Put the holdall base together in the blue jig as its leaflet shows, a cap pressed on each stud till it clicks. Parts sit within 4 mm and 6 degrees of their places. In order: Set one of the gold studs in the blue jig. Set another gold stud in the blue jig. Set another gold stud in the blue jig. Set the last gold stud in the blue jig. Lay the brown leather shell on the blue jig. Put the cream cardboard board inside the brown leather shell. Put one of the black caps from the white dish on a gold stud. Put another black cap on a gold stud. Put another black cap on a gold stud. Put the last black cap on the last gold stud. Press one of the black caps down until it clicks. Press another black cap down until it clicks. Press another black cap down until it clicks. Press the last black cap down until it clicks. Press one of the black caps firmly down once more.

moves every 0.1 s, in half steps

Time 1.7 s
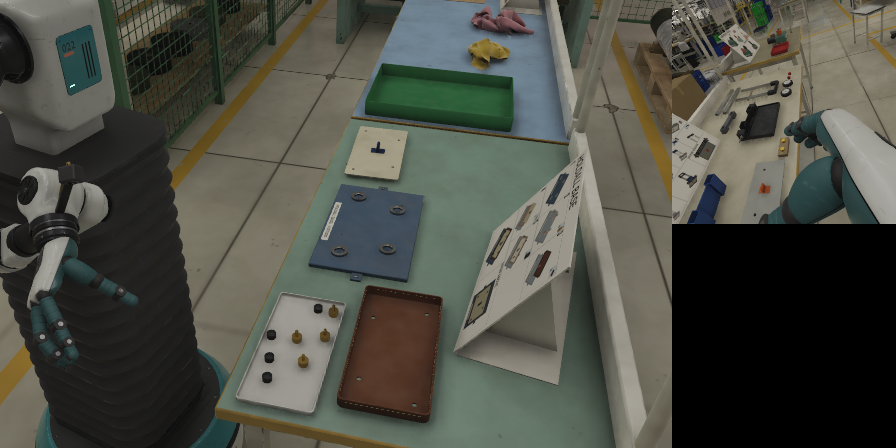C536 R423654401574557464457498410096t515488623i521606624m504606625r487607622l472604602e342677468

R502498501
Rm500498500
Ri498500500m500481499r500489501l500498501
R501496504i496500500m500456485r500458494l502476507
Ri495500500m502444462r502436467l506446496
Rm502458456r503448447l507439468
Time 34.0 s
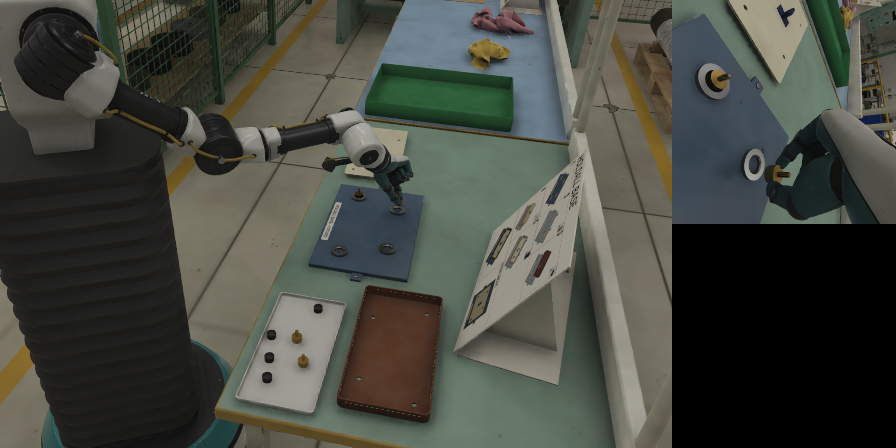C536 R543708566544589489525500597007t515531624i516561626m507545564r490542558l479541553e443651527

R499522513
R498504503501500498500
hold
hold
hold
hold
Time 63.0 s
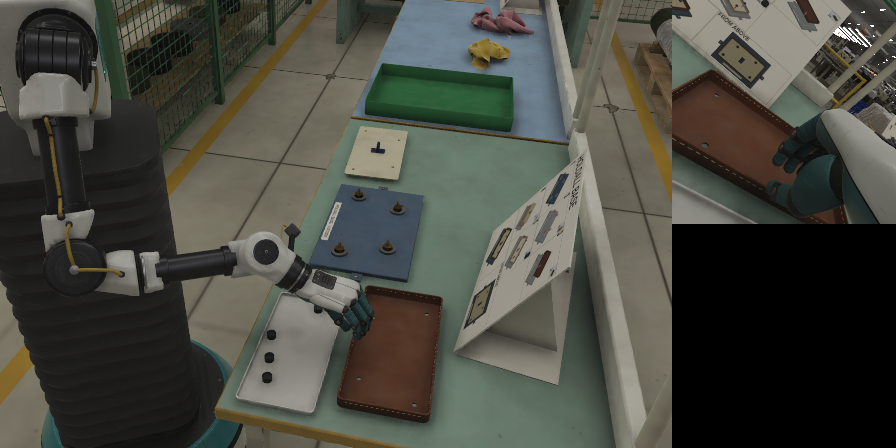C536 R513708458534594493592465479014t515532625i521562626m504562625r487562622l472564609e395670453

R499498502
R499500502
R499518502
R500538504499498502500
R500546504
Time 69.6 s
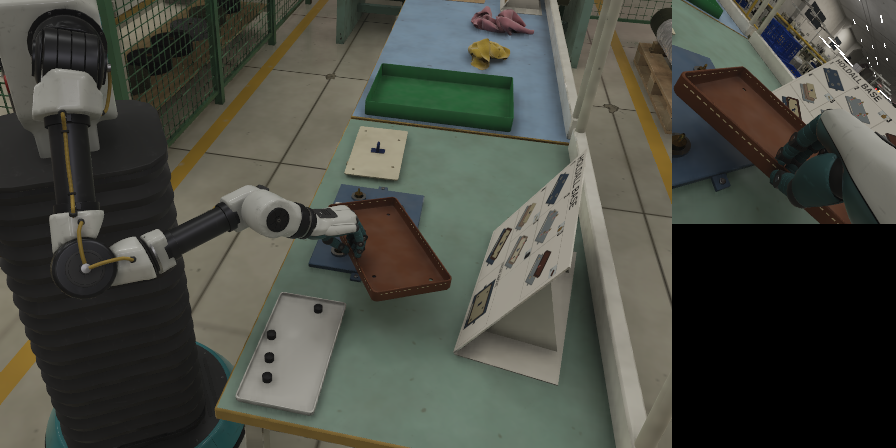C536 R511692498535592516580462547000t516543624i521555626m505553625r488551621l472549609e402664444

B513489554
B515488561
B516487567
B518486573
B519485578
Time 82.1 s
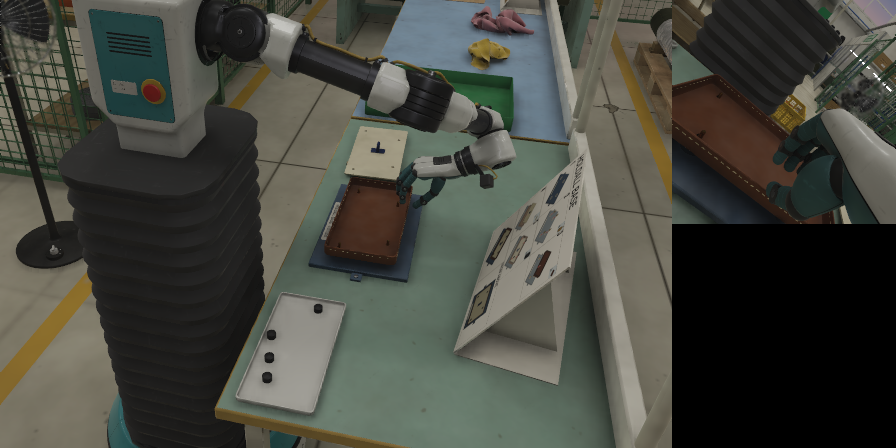C536 R548700550461592506409460508018t515530624i521564626m504564625r487564622l472565609e540619510

R519458546
R511478528
hold
hold
R496496500
hold
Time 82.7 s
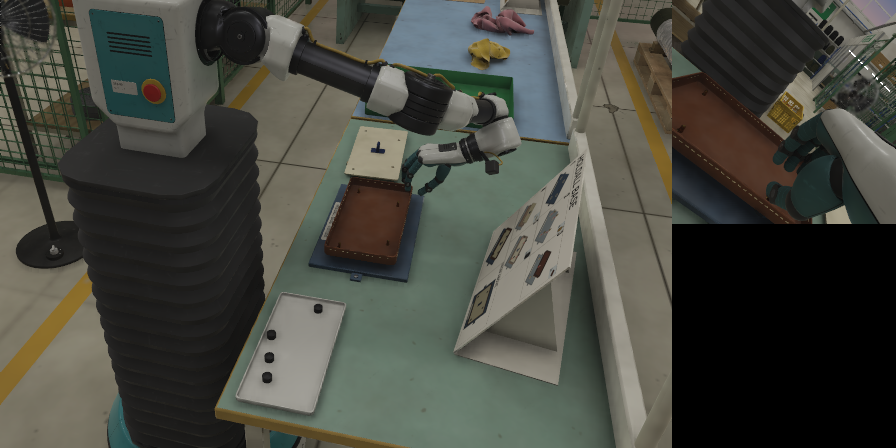C536 R551695556460592506409460508018t515530624i521564626m504564625r487564622l472565609e539621513

Rt500499500i500502500
Rt500490502i500512502m500507501r500496497l501499500
Rt500475502i501527502m500521503r502482484l504488495
Rt500466500i502533500m501534501r502477466l507475479
Rt500467497i502529497m502534499r502482452l507475460
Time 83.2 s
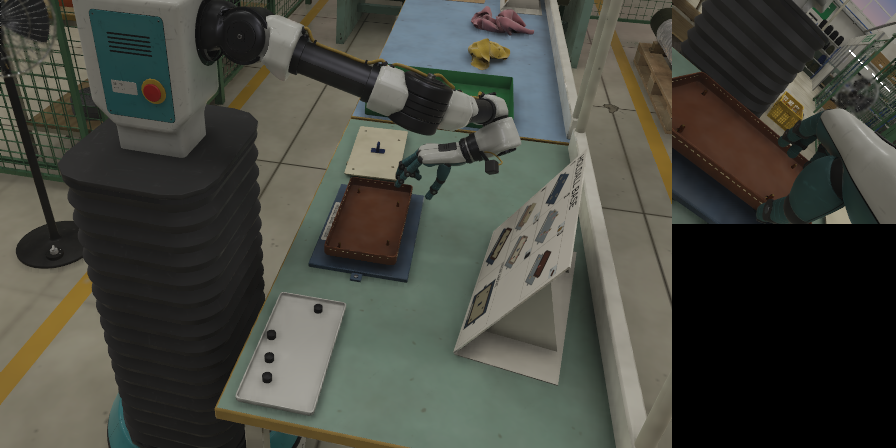C536 R551695556460592506409460508074t515502626i523594627m505590628r489542596l478546596e539621513

Ri502517496m502523497r501495466l503487459
Rr500500483l500497475
Rr500502495l500501491
Rr500501496
R494496517500504500500t500516501i500489500m500488500r500500496l500501497
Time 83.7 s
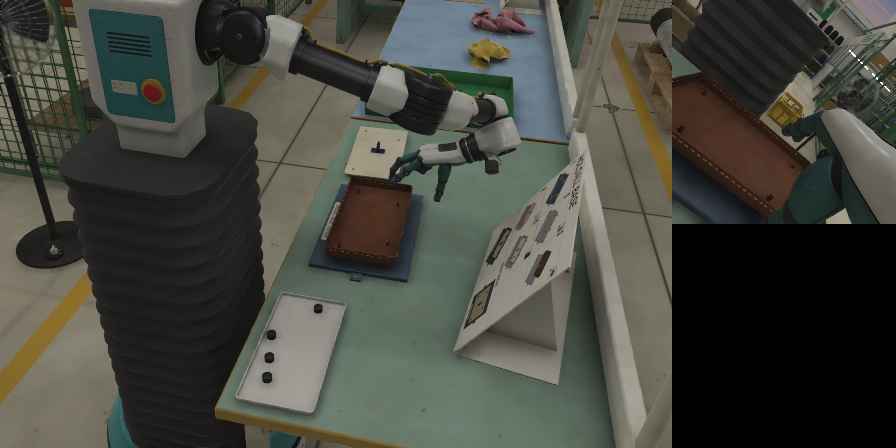C536 R551695556460592506409460508096t515488623i524604625m506606625r490541568l479538562e540621513

R487496547500510500500
R482494580500516500500t500515501i500489500m500488500
R476494604500520500500t500512500i500490500m500488500
R474494617500524500500t500514500i500488500m500488500
R472494621500528500500t500513500i500489500m500488500
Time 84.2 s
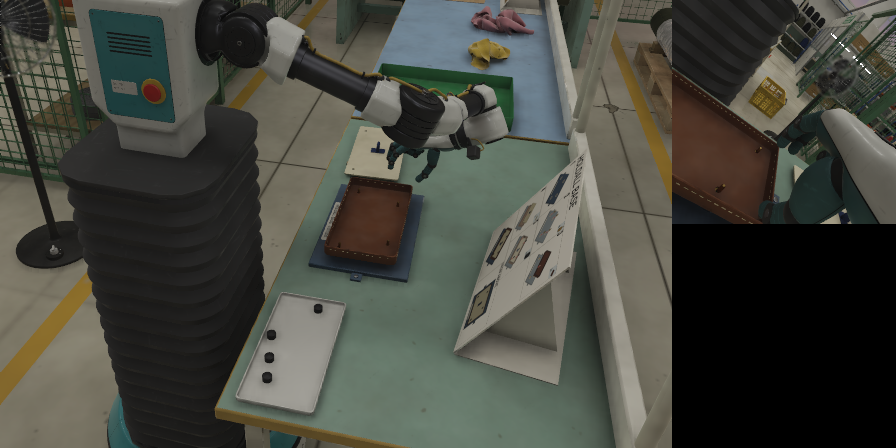C536 R547694578461592512411460522055t515513624i524583626m506585625r490540566l479539560e537629517

R475494620500530500500t500511500i500489500m500488500
R474494617503534499500t500509500i500488500m500488500
R476494609503538499500t500509500i500488500m500488500
R477494598502542501500t500502499i500497499m500498499
R480494584502544501500t501515496i499492498m500492497r500501498l500501498
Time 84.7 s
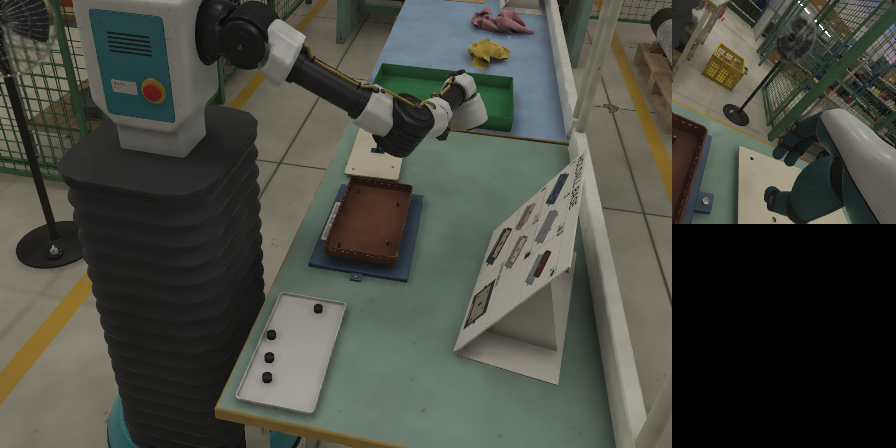C536 R542694604466591523422459547030t515525624i524569625m506571625r490540566l479539560e534638524

R483496570502544501500t500502499i500497499m500498499r500501500l501500500
R485496555501542498500t501514496i499491498m500491498r500500499l500500499
R488498546501542498500t500495502i500501501m500500502r500500501l500500501
R489498539501542498500t501505499i500498500m500498500r500500499l500500499
R489500535500544500500t500492503i501505502m500503502r500500501l501500501
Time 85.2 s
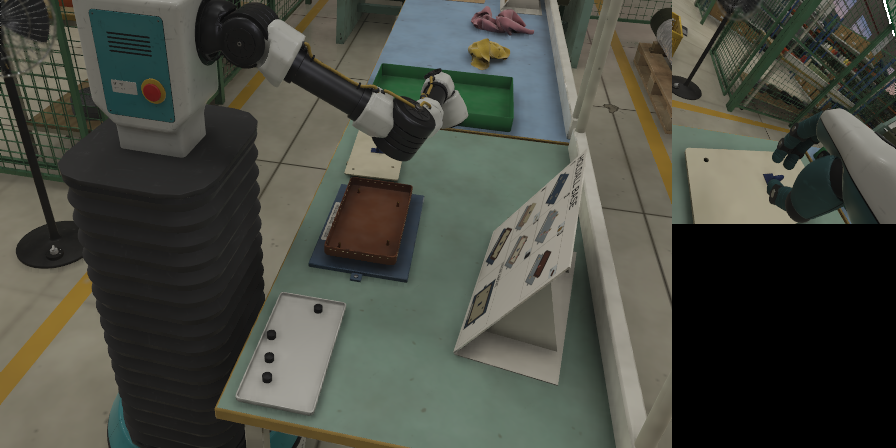C536 R539693618476591533442459570016t516533623i523564624m506565624r490540565l478539559e534637519

R489498535500544500500t500495502i500502501
R489498535500544500500i500502501
R489498535502542501500
R487500534502540501500
R488500532500538500500
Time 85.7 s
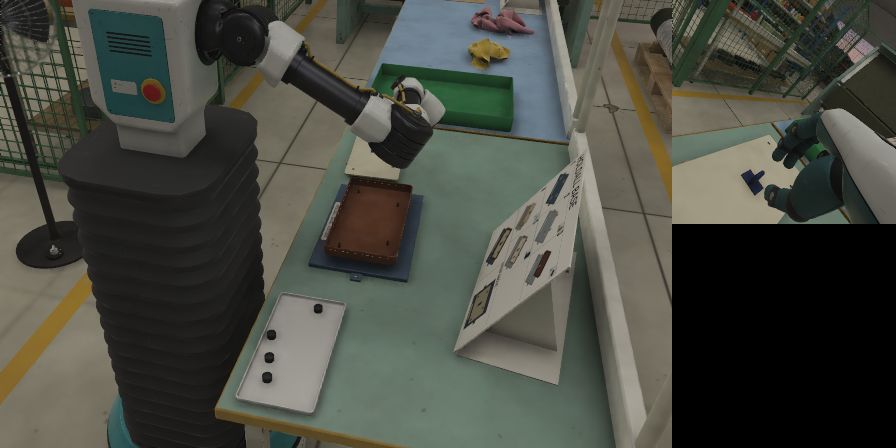C536 R538693626488591540470459586024t515527625i523566626m506567625r490540566l479539560e532638513

R488496532501538498500
R488496532501536498500
R487496534503538499500
R488498537502540501500
R487498538500542500500
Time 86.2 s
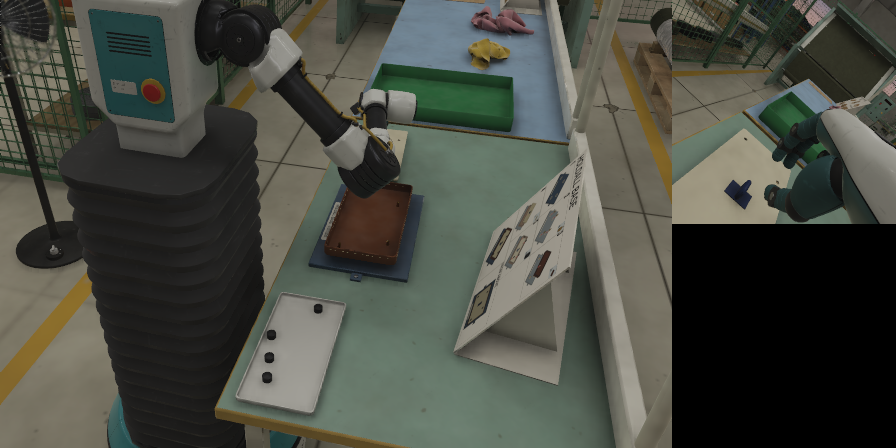C536 R536693634500590543498457590024t515527625i523566626m506567625r490540566l479539560e519656514

R489498539500544500500
R489498539500544500500
R489500539500544500500
R487500538498542499500
R487500538498542499500
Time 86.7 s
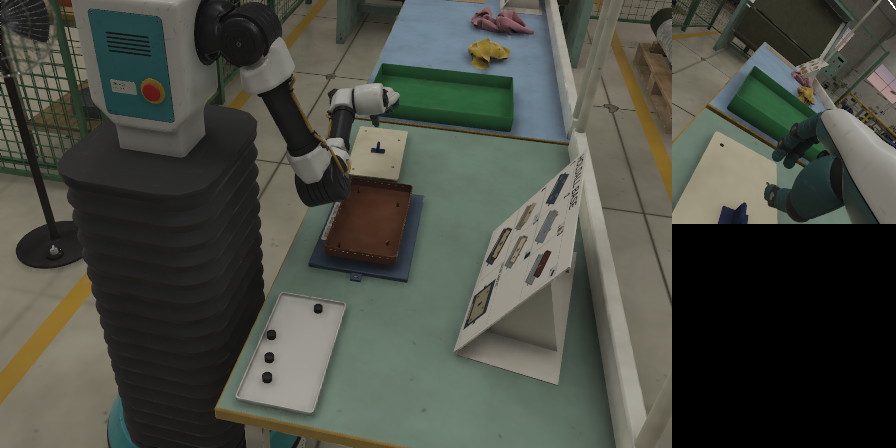C536 R534693644514591540529457586024t515527625i523566626m506567625r490540566l479539560e497674528

R487498538498542499500
R489498539500544500500
R489498539500542500500
R490498538500542500500
R490496533498536499500
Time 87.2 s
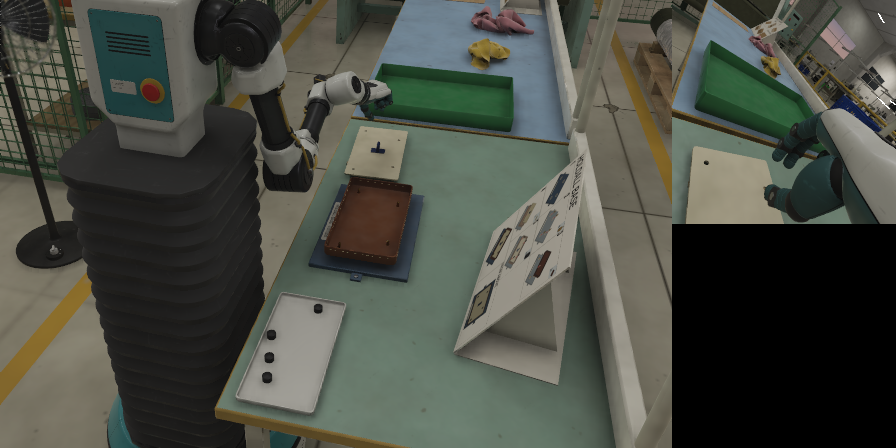C536 R533693652526591533557458570024t515527625i523566626m506567625r490540566l479539560e478678546

R492498525498530499500
R495500511501528498500
R497502496501528498500
R500504487500534500500
R502506483500538500500
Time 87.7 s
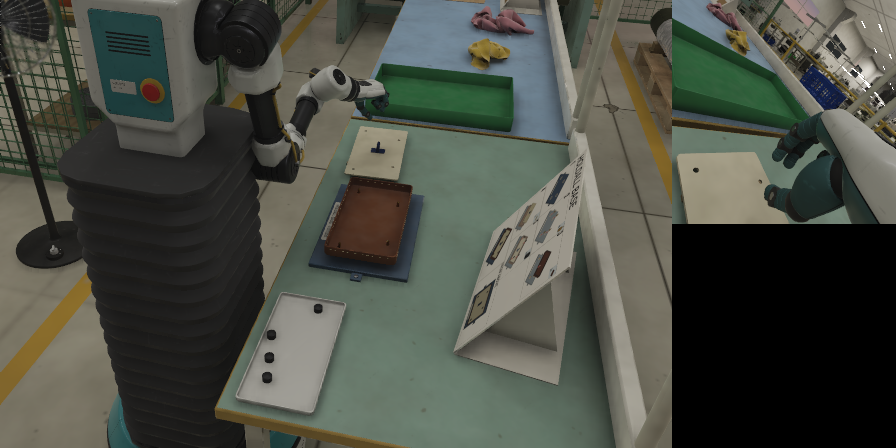C536 R533694653534591525573458554024t515527625i523566626m506567625r490540566l479539560e470678555

R502510483500540500500
R502508483498540499500
R501508485498542499500
R501508485498542499500
R501508485500540500500
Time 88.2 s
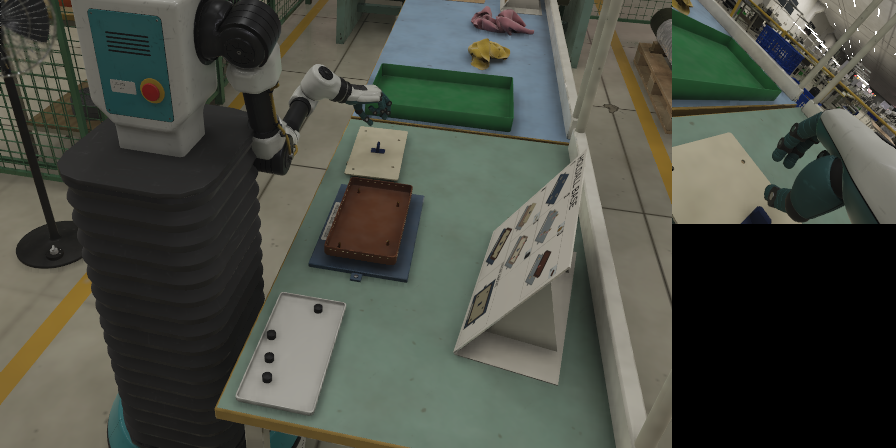C536 R534697649540591512587458526024t515527625i523566626m506567625r490540566l479539560e466676561

R502506483500540500500
R504506484500542500500
R504508484498542499500
R504510484500542500500
R502514483500538500500
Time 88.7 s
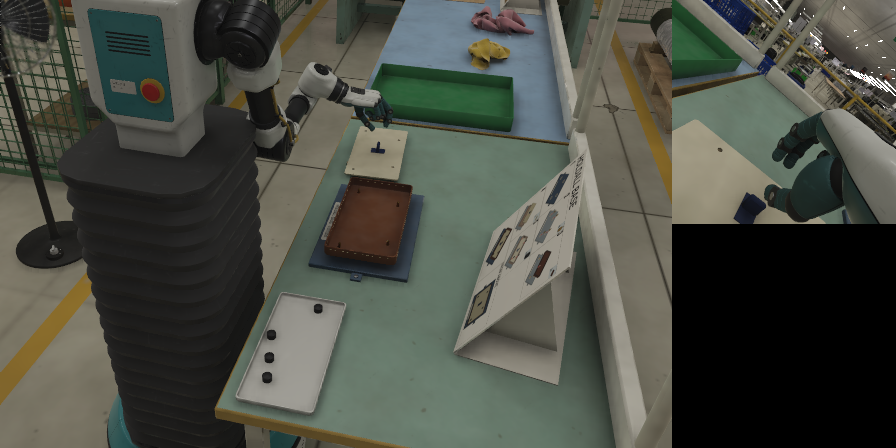C536 R535700645542591498591458495024t515527625i523566626m506567625r490540566l479539560e466672570

R501524485500532500500
R501532489498522499500
R499524493498514499500
R499510497
hold
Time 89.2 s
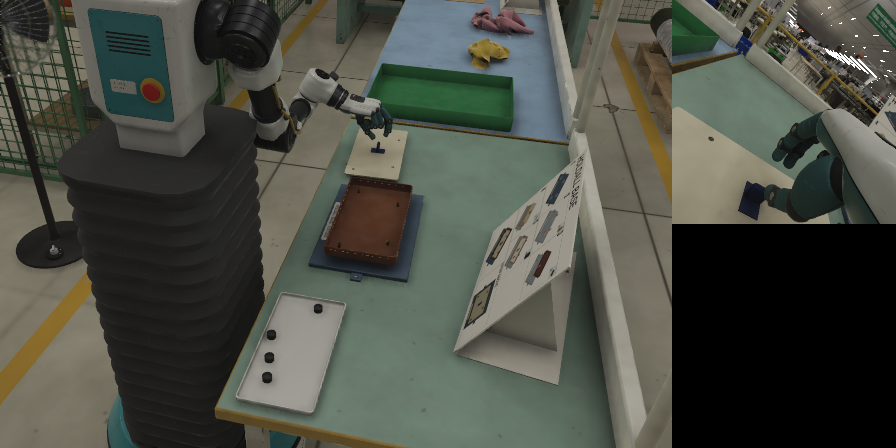C536 R536705643542590492589457483024t515527625i523566626m506567625r490540566l479539560e468669575

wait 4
R498498499
hold
hold
hold
R496518498
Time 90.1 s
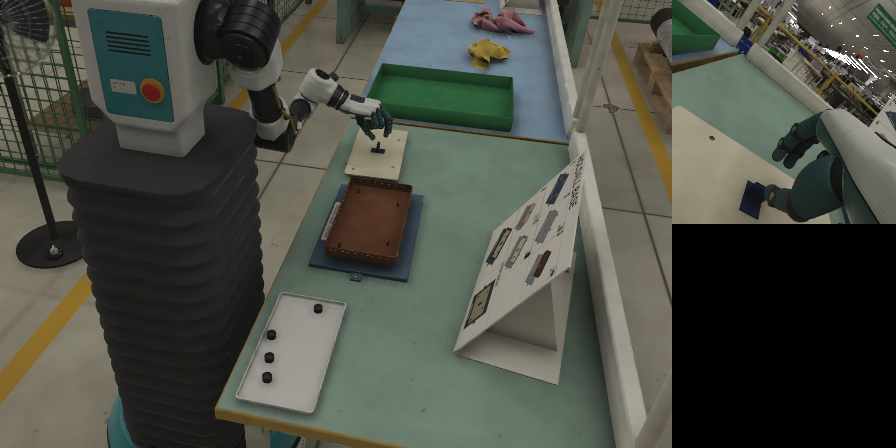C536 R536705643542591492589458483024t515527625i523566626m506567625r490540566l479539560e468669575

R496540498
R497546496
R498532499
R498514499502500501500
hold
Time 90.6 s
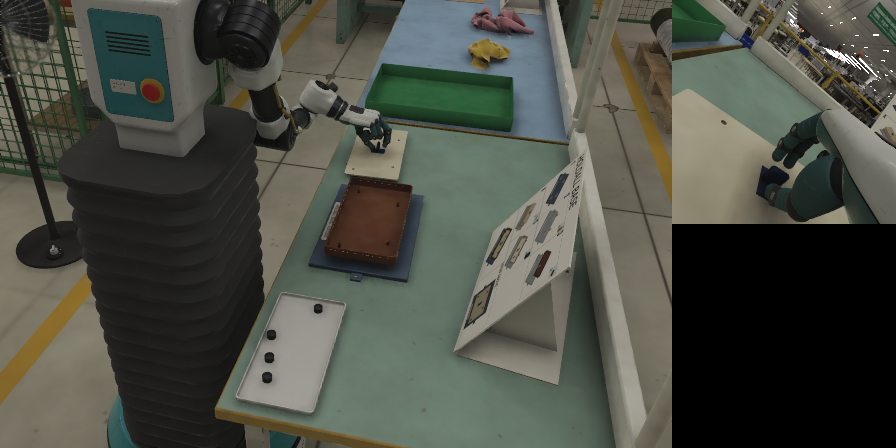C536 R536713643542591492589458483023t515528625i523566626m506567625r490540566l479539560e468668576

R497502496t500499500
Rt500506500i500494500m500495500
Rt500505500
Ri500494500m500494500
Rt500504500i500494500m500494500
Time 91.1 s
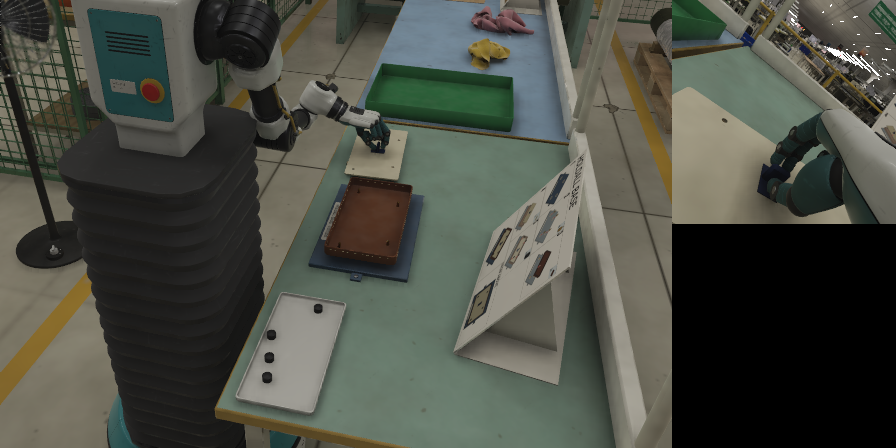C536 R536714643541591492589458483012t515534624i524561626m506562626r490540566l479539560e468669575

Rt500504500i500494500m500495500
Rt500504500i500494500m500494500
R498496499t500499500i500498500m500494500
Rt500505498i499495498m500498498
Rt501513495i498492496m499495496r500500498l500500498
Rt502522492i498489496m499492495r500500497l500500497
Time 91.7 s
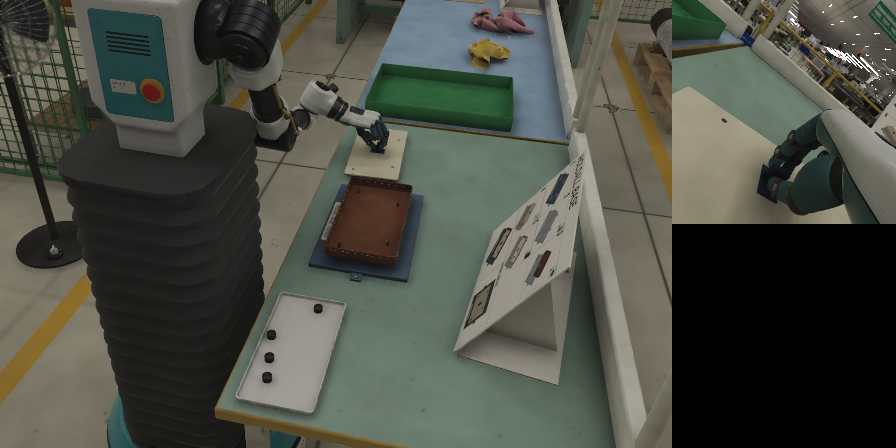C536 R536714643541591492589458483005t515536624i524556626m506556625r490540566l479539559e468668575

Rt502522492i498489496
Rm500491496r500500497l501500497
Ri497488495r500500497
Rm499490495l501501498
Rr500500497l500500498
